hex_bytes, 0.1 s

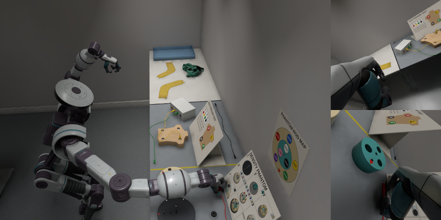R 300 1346 995, 44 87 -22, 45 0 89, 10, tips 24 37 133, 26 79 136, 9 55 93. L -472 1023 1967, 0 100 0, -97 0 -24, 9, tips 24 -37 133, 26 -79 135, 8 -54 93. Base. Camera 1357, -2 59 81, 100 3 0

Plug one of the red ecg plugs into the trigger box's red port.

83C7CF7E581582D821EA0800800800800800800800800800800800800800800800ECF800800800800800800800800800800800800
